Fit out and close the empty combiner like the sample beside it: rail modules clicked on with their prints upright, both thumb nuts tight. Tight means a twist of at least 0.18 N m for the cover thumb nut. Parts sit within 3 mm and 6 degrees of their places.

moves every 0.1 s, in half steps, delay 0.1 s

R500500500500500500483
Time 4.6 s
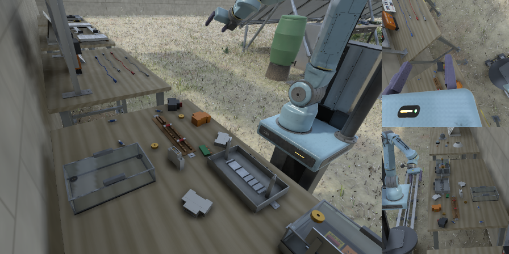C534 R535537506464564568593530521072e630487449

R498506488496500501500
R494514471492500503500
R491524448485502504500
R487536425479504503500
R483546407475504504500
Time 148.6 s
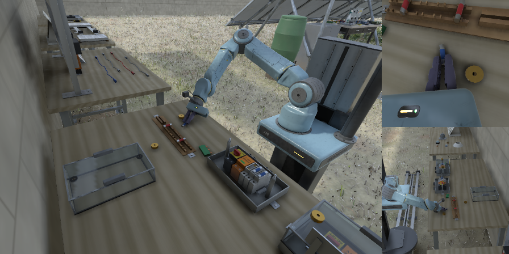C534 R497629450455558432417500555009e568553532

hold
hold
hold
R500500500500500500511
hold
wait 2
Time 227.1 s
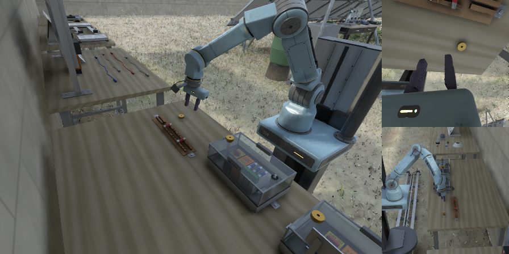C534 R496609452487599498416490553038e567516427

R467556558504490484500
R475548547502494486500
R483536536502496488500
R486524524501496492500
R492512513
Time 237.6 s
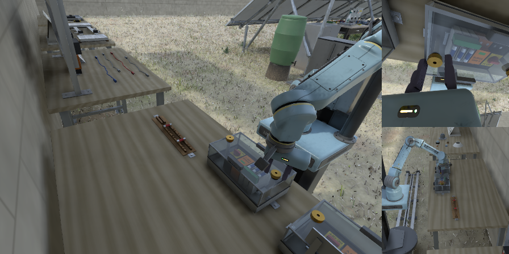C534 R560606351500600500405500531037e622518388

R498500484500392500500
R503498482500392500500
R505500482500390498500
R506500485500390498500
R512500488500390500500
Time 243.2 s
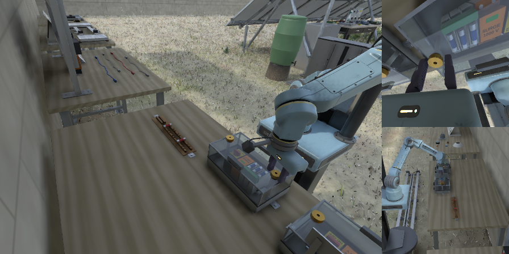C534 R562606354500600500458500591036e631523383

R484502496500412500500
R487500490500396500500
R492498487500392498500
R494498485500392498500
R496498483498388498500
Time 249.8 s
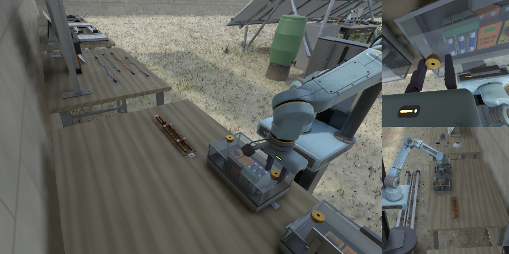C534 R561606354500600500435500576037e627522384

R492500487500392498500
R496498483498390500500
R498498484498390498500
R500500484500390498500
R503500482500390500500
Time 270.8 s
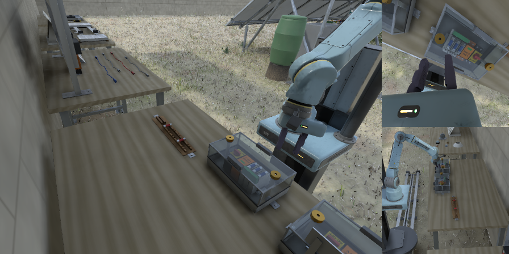C534 R564585357480594471405488528034e633498416

R505486505491500507500
hold
hold
R498500500
hold
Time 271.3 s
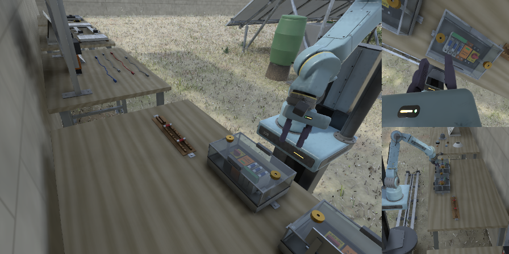C534 R565582358476591466405486529034e634496419

hold
hold
hold
hold
hold
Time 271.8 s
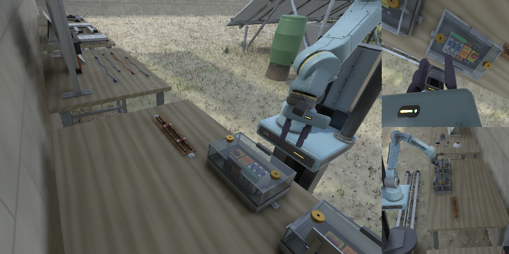C534 R565582358476591466405486529034e634496419

hold
hold
hold
hold
hold
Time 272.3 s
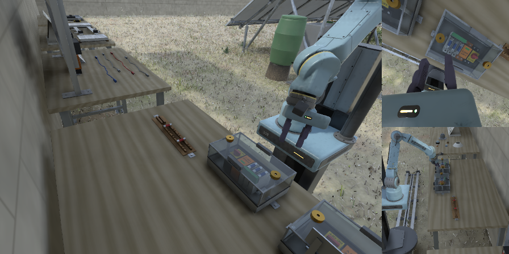C534 R565582358476591466405486529034e634496419

done
